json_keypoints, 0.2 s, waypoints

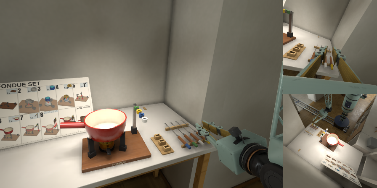R 902 -264 837, 97 -17 -18, -12 -95 27, 24. Camera 462 223 1200, 87 -36 -34, -37 -93 3
{"arm": {"points": [785.6, -243.1, 859.1, 904.4, -243.2, 831.2, 899.1, -284.9, 843.2]}}

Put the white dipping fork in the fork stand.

{"arm": {"points": [778.2, -277.3, 828.4, 897.9, -259.9, 813.0, 896.7, -303.5, 816.3]}}
